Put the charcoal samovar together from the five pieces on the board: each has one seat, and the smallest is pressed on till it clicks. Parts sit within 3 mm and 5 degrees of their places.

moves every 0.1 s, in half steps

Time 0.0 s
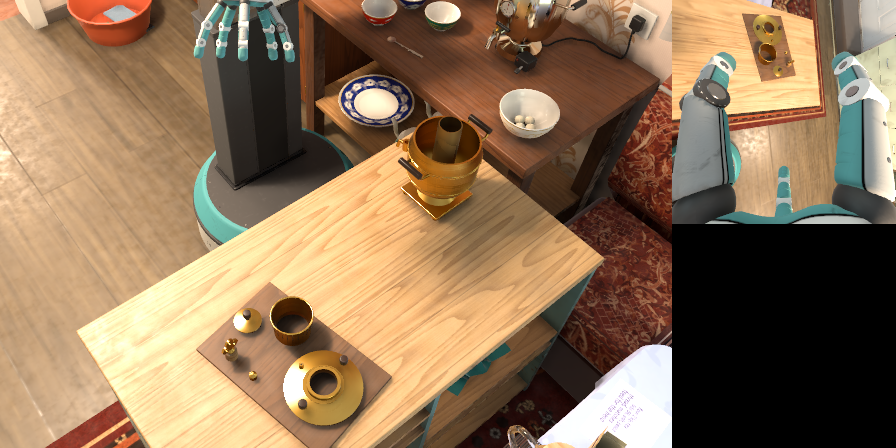C553 R459720518498578438403513520158t500410647i585472647m553573647r447573647l415472647e464627649

hold
B501498500
B503491500
R498500498 B506482500
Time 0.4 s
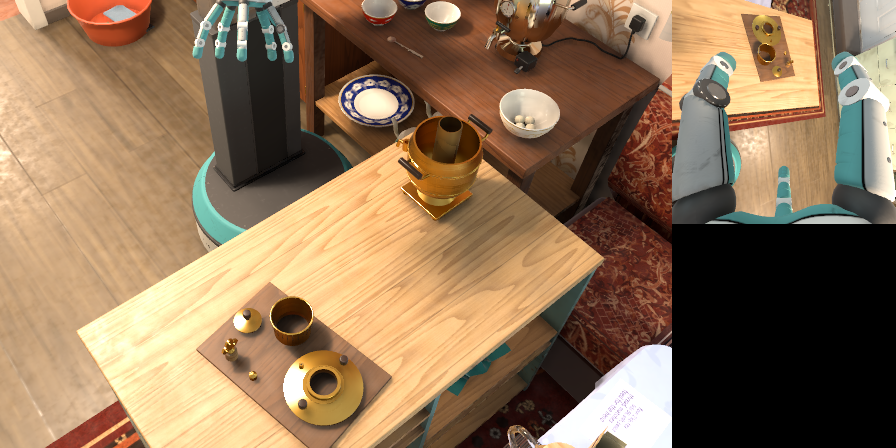C553 R458719516497578438403513520158t500410647i585472647m553573647r447573647l415472647e463627647

B510474500
B513466500
B515459500
B517452500
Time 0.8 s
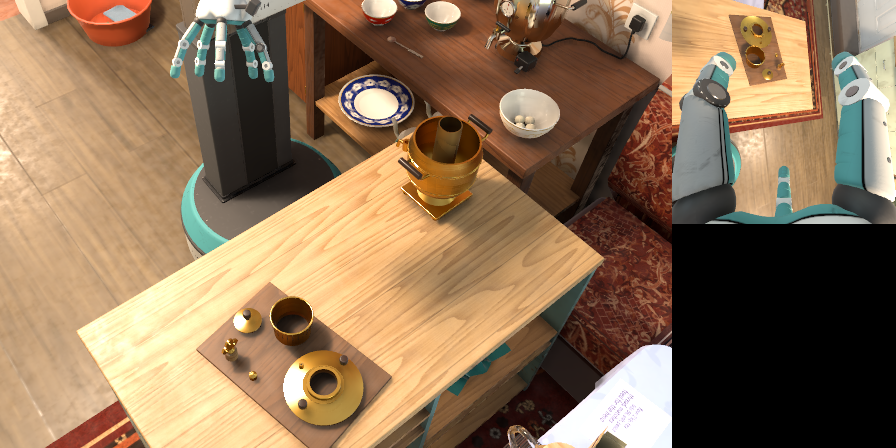C553 R448720501498578438403513520158t500410647i585472647m553573647r447573647l415472647e455627634

B519447500
B521443500
B523440500
B523437500
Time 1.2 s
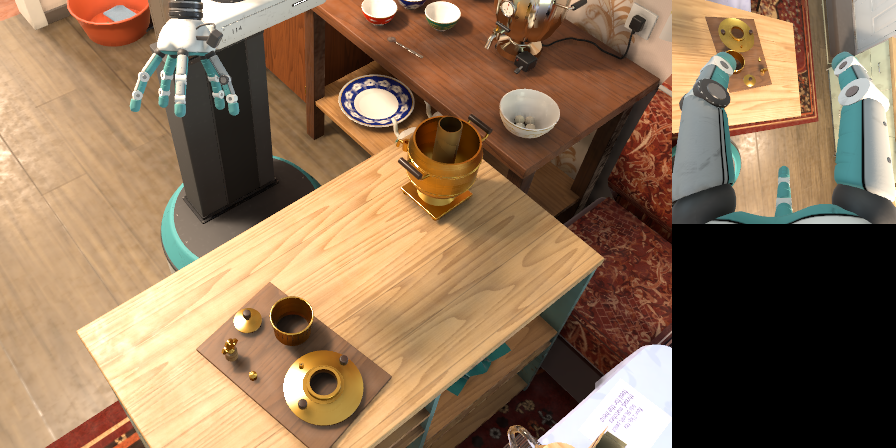C553 R434720478498578438403513520158t500410647i585472647m553573647r447573647l415472647e440627611

B523436500
B523437500
B523439500
B521441500
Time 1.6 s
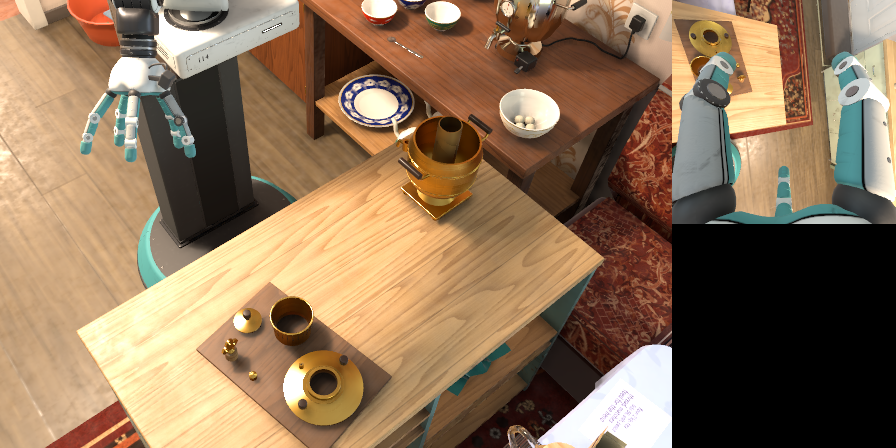C553 R418720452498578438403513520158t500410647i585472647m553573647r447573647l415472647e424627586

B520445500
B518450500
B516456500
B514463500
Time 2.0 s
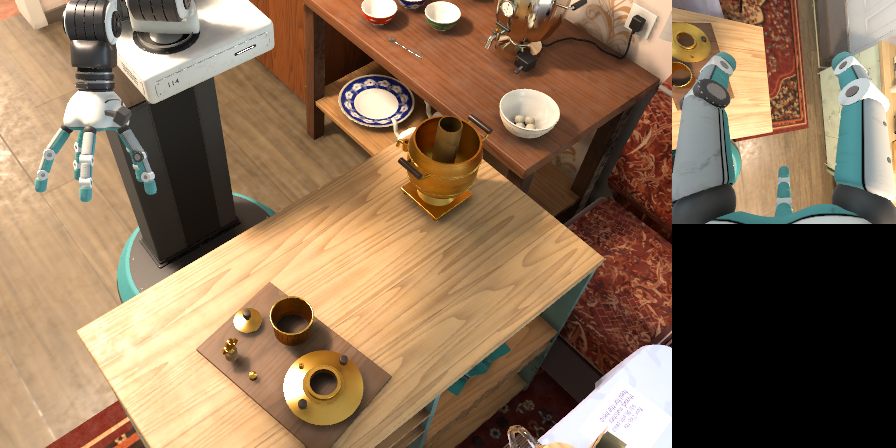C553 R404720433498578438403514520158t500410647i585472647m553573647r447573647l415472647e411627566

B512470498
B511479499
B509487500
hold
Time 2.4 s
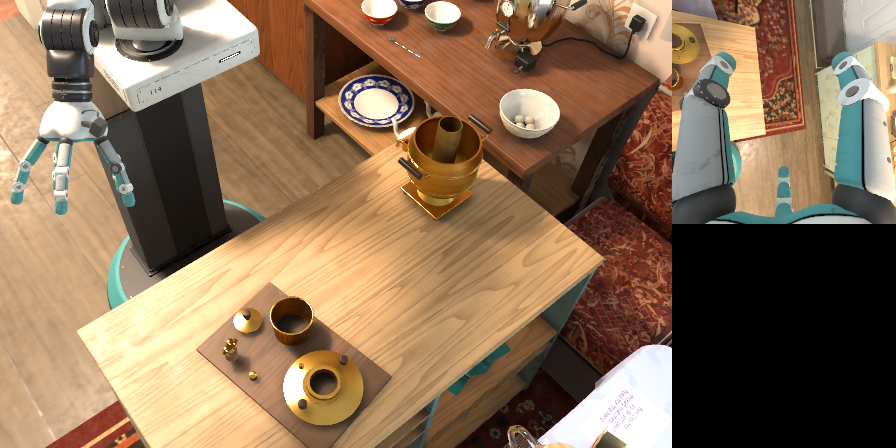C553 R399719427498578438403514520158t500410647i585472647m553573647r447573647l415472647e405627557

hold
hold
hold
hold
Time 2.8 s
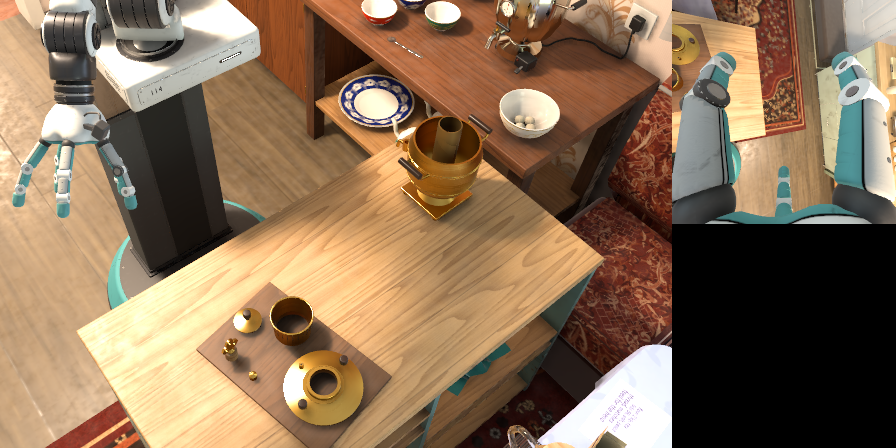C553 R400719426498578438403513520158t500410647i585472647m553573647r447573647l415472647e405627555

hold
hold
R521514493503488505500t500502500i498501500m499498500r501498500l502501500
R534524489507476509500t500505500i495502500m497496500r503496500l505502500
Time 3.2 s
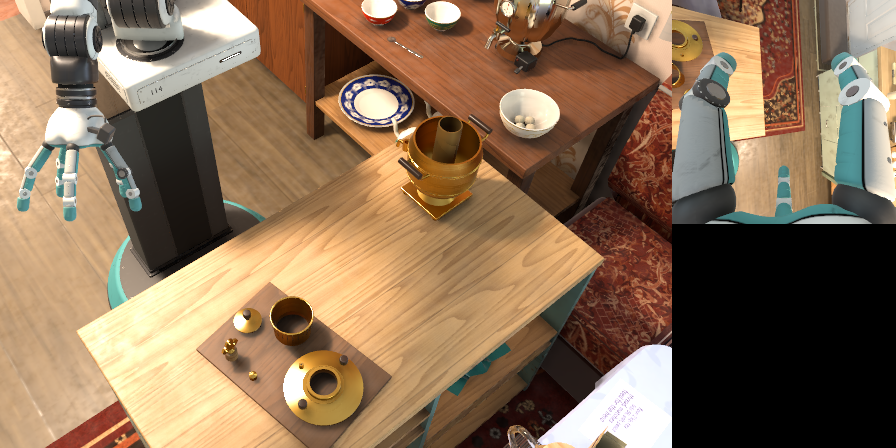C553 R402721425500579439402511514158t500411647i584473647m552571647r448571647l416473647e406627553

R538528488509468509500t500509500i492503500m495493500r505493500l508503500
R538530488509466509500t500510500i491503500m494492500r506492500l509503500
R538530488509466507500t500509500i490503500m494492500r506492500l510503500
R540530488507464507500t500507500i490503500m494492500r506492500l510503500
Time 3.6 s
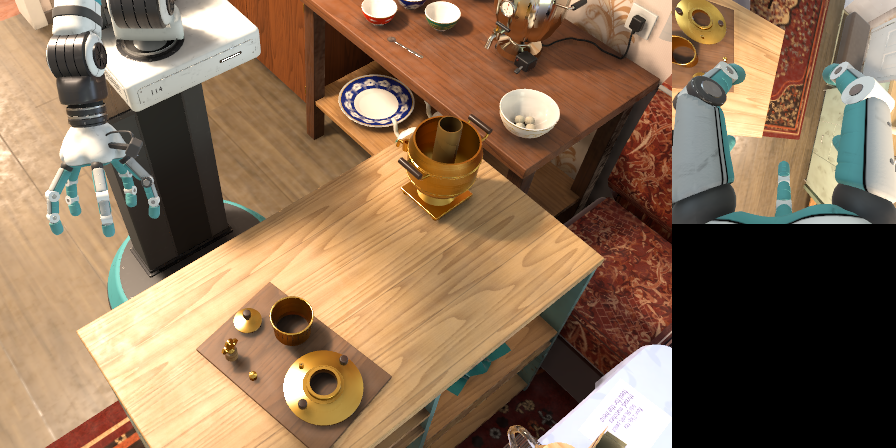C553 R410728423510583446401504489137t500423647i573477647m545562647r455562647l427477647e406628545

R540530488505464507500t500506500i490503500m494491500r506491500l510503500
R540530488503464507500t500506500i490503500m494491500r506491500l510503500
R540530488503462505500t500506500i490503500m493491500r507491500l510503500
R540530488502462502500t500507500i490503500m493491500r507491500l510503500
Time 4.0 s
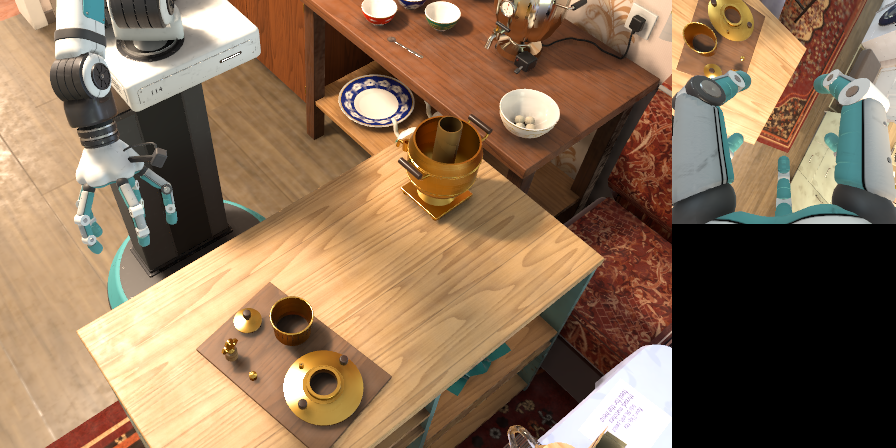C553 R419734421521585452408501461115t500431647i561480647m537551647r463551647l439480647e406629537

R540532488500464502500t500508500i489503500m493491500r507491500l511503500
R540532488497464504500t500508500i490503500m494492500r506492500l510503500
R540532488496462501500t500508500i496502500m497496500r503496500l504502500
R538532488494462501500t500508500i497501500m498497500r502497500l503501500
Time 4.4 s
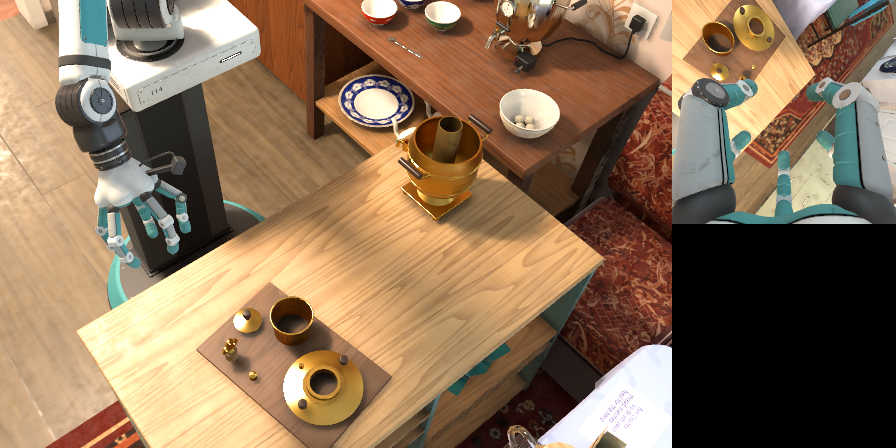C553 R427741418532585458422498437095t500441647i551483647m531543647r469543647l449483647e406631528

R539532486492464501500t500508500
R540532488492464499500t500505499i488504498m493491498r507491498l512504498
R540532488490464498500t500501500i499501500m500500499r500500499l501501500
R540532488486464498500t500501500i499500500m500500499r500500499l501500500
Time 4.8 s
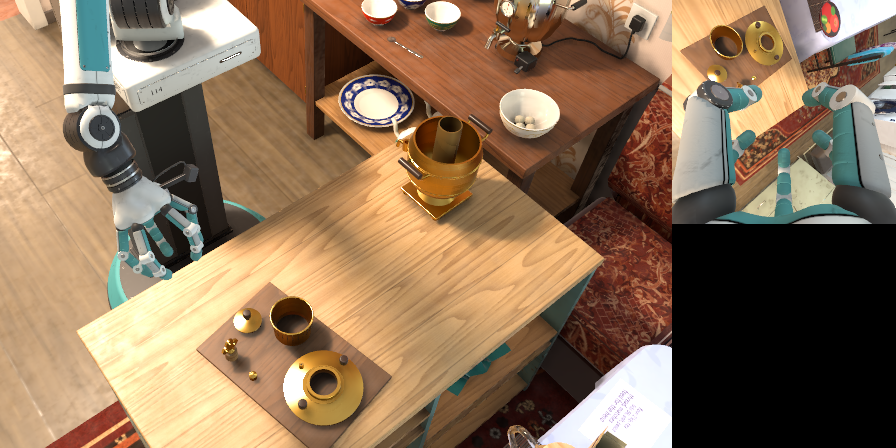C553 R436747416544582462443493418084t500447647i546485646m528539646r472539646l454485646e407634518

R540534488486466498500t500501500i505498501m503504501r497504501l495498501
R540534488484466498500
R541534486482466497500
R541534486482468499500
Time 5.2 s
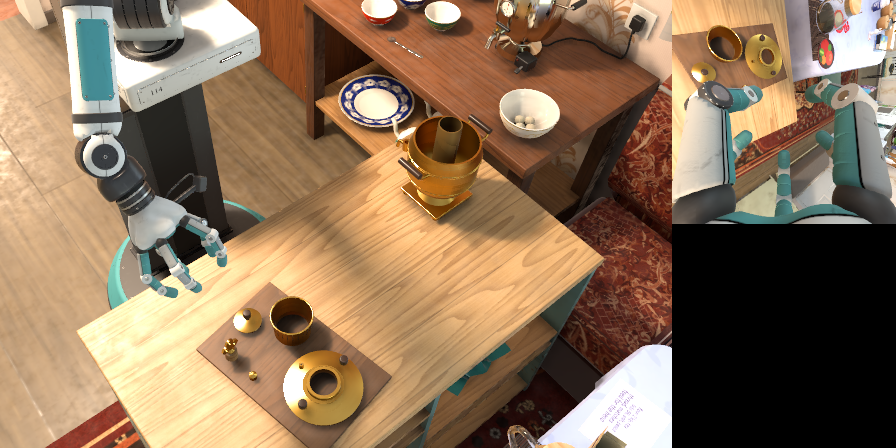C553 R444754413554576465465483408088t500448647i549484647m531542647r469542647l451484647e408638509

R542534488482468501500
R543534486484466501500
R541534486488466502500
R538532488489468504500
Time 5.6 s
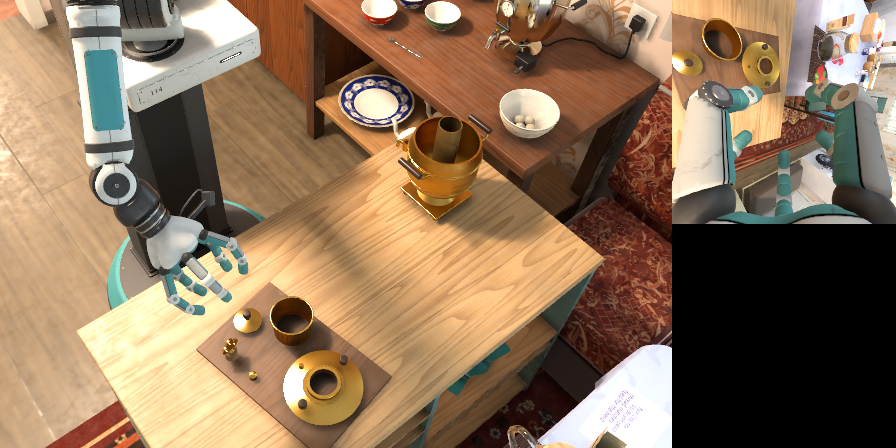C553 R453761411562574472490472405088t500448647i550484647m531542647r469542647l450484647e410644500

R525520494493480503500
hold
R502502498
hold
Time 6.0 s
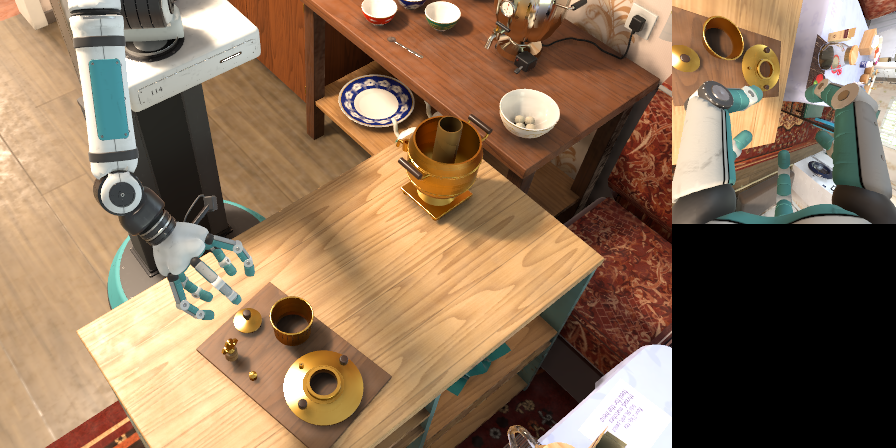C553 R455763410562574474495470405088t500448647i550484647m531542647r469542647l450484647e411647497

R507506497500498502500
R519516493499484506500
R534526489496472510500
R541532486496466512500
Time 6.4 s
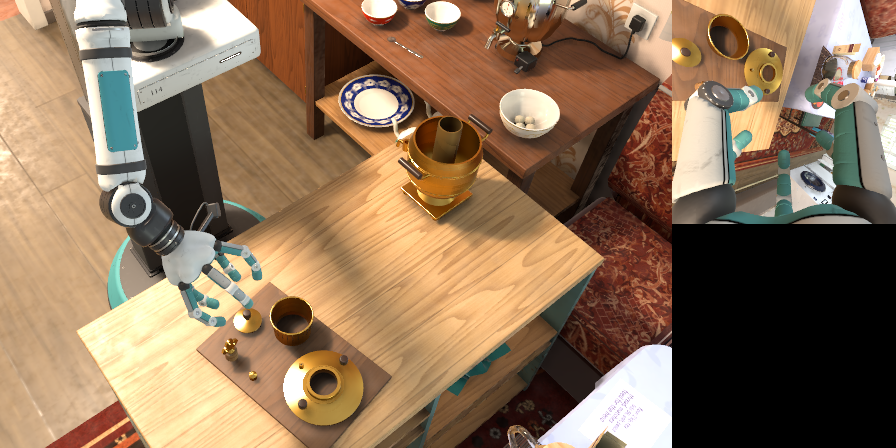C553 R460766409562576482511468406088t500448647i550484647m531542647r469542647l450484647e413650493

R541532486496464512500
R539532486496466512500
R538530488494466511500
R538530488494466513500
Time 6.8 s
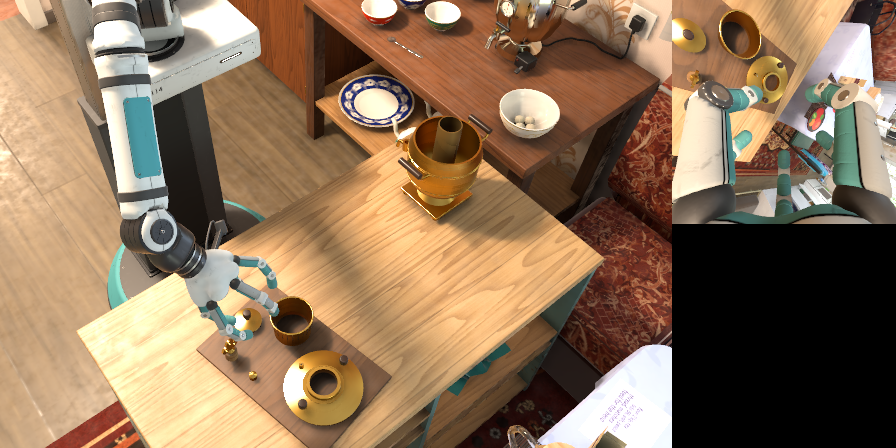C553 R468773407558581495539467414088t500448647i550484647m531542647r469542647l450484647e418658486

R540530488494466515500
R540530488494468515500
R538530488494468515500
R539530486494468515500
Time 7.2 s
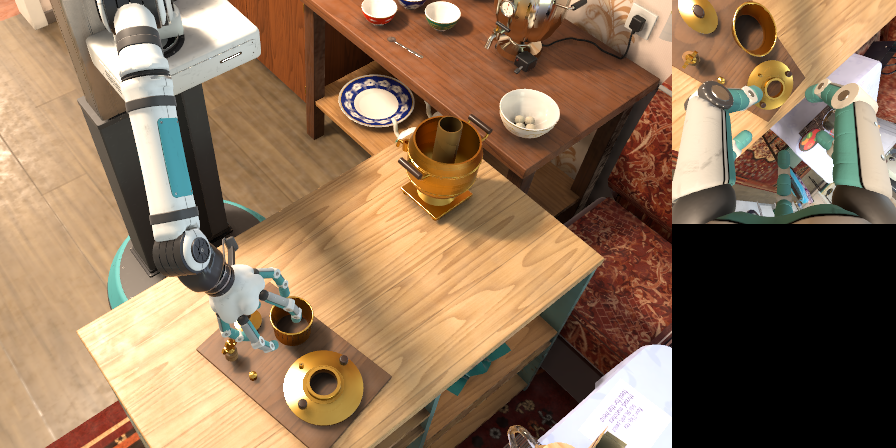C553 R476779404548588505563470429088t500448647i550484647m531542647r469542647l450484647e425667481

R541530486494468515500
R540530488492468515500
R540530488491468517500
R540530488491470519500
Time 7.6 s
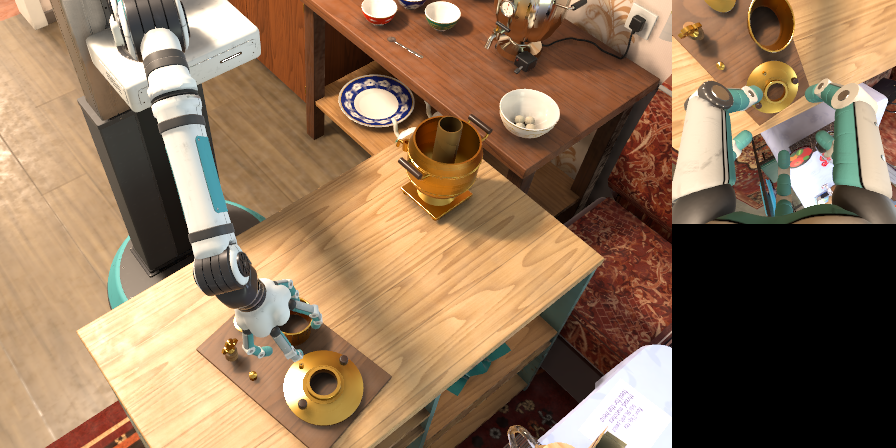C553 R483785402535593510582475448088t500448647i550484647m531542647r469542647l450484647e432676477

R542530488491470519500
R542530488489470519500
R542532488489470519500
R543532486489472521500
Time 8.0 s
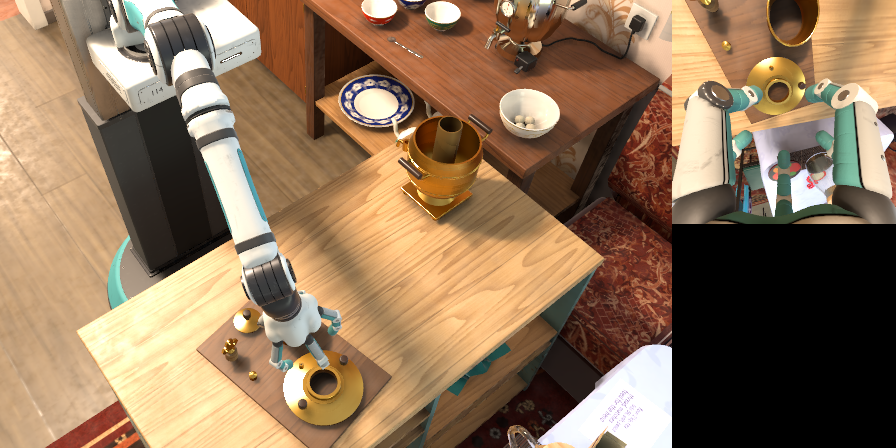C553 R491792400518598509594485471088t500448647i550484647m531542647r469542647l450484647e441687476

R543532486489472521500
R540530488487474520500
R536528487487478518500
R530522490490484513500
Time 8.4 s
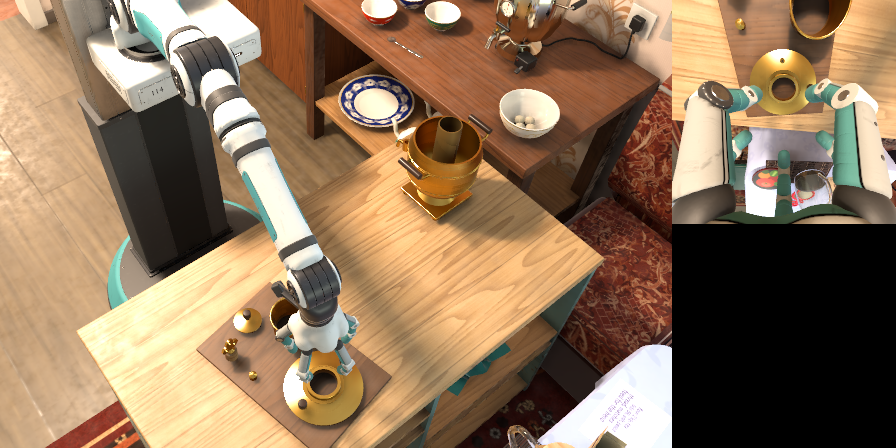C553 R499797398503600502599497490088t500448647i550484647m531542647r469542647l450484647e449699477

R521516493493490509500
R513508494
hold
hold
hold
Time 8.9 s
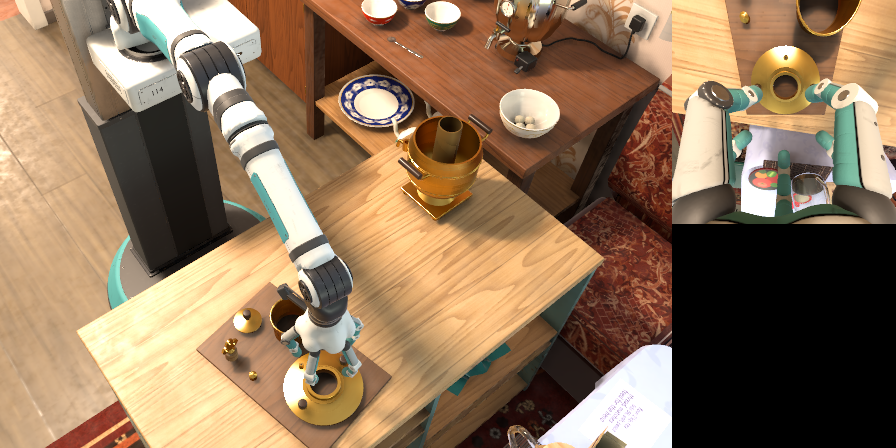C553 R500798397500600500600499493088t500448647i550484647m531542647r469542647l450484647e452703477

hold
hold
R507506493
R509508493
R507508495
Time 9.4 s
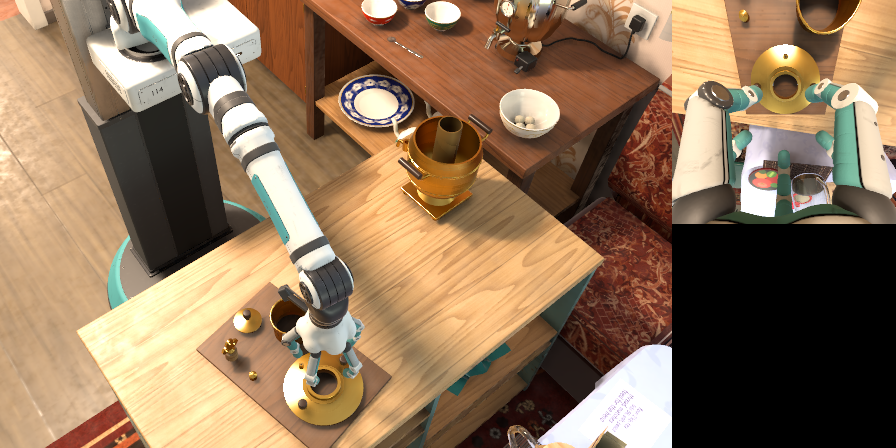C553 R500799397500600500600500493088t500448647i550484647m531542647r469542647l450484647e452704477

hold
hold
R505506495
R505518495e496488501
R505534497e496502501
